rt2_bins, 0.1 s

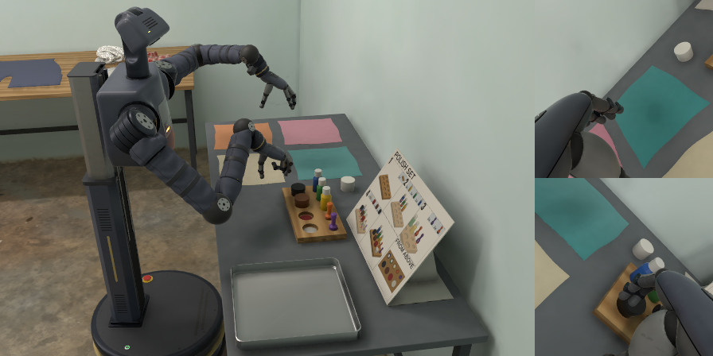R 473 35 101, 1 0 -100, 95 30 1, 69, tips 15 5 124, 24 89 125, 6 89 126, -10 40 66, -21 39 60. L 489 310 242, 0 0 -100, -100 8 0, 96, tips 15 12 123, 21 -106 124, 4 -106 125, -13 -107 122, -28 -104 102. Base. Camera 473 -1658 1070, -1 86 -50, 100 1 -1

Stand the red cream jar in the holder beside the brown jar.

0 117 130 128 128 128 142 69 128 128 128 128 128 128 128 128 128 128 128 128 128 128 128 128 128 128 128 128 128 0 128 128 128 128 128 128 128 128 128 128 128 128 128 128 128 128 128 128
